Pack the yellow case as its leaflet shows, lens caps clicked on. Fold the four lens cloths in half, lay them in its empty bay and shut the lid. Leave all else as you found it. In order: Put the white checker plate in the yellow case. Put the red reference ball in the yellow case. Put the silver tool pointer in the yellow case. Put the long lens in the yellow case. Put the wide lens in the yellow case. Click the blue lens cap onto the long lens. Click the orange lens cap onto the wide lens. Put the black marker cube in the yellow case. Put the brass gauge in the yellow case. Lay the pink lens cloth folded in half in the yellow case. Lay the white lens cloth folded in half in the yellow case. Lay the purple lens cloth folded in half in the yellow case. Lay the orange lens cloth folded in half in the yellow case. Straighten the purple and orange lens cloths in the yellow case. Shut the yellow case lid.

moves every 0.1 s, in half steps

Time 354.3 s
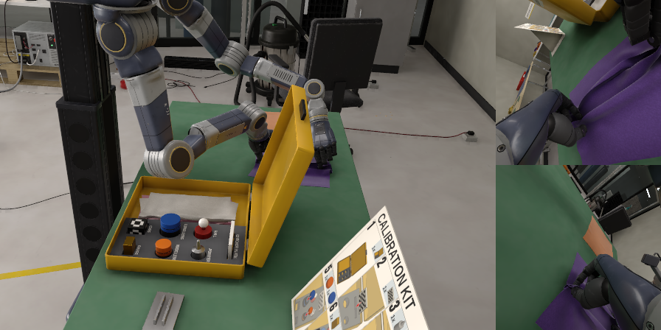C530 R519689584526597500505498600000t515540623i517553624m506544567r490540559l479540553e459643498 L566690581525597497506501600003t515466624i516440625m507457573r490460565l479461558e491627643

Rt504530485m500500497r500501497l500500498
Ri506471483m500500497l500501498
Rt504531484i506470483m500500497
Rm500501498r500501499l500501499
hold
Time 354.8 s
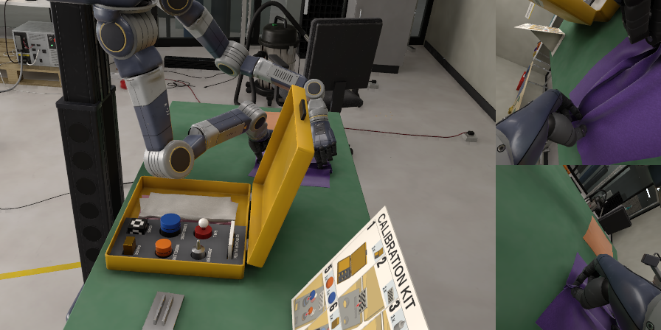C530 R519689584526597500505498600000t515539623i517552624m507545563r490542556l478541551e459643498 L566690581525597497506501600003t515466624i516440625m507457573r490460565l479461558e491627643

Rt504532484m500501499r499502499
hold
R497498500i506470482
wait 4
R499496499
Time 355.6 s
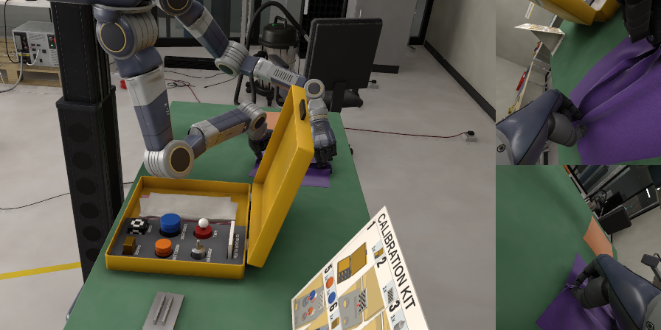C530 R519689584526597500505498600000t515539623i517552625m507545563r490543556l478541551e459643498 L566690581525597497506501600003t515466624i516440625m507457573r490460565l479461558e491627643

R500492500
R501486499
R500480497
R501476496
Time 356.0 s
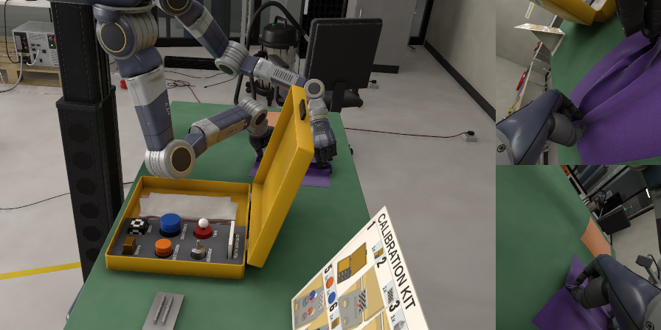C530 R519685583526597500505498600000t515539623i517552625m507545563r490543556l478541551e459643497 L566690581525597497506501600003t515466624i516440625m507457573r490460565l479461558e491627643

R501474496
R500474497
R500474497
R501476499
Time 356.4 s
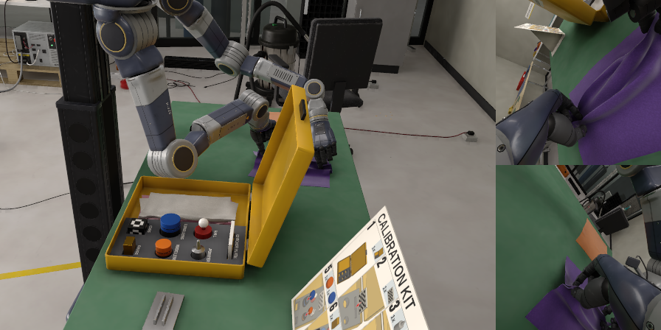C530 R520680583526597500505498600000t515539623i517552625m507545563r490543556l478541551e461642497 L566690581525597497506501600003t515466624i516440625m507457573r490460565l479461558e491627643

R501480499
R499484499
R499490499
R499494499
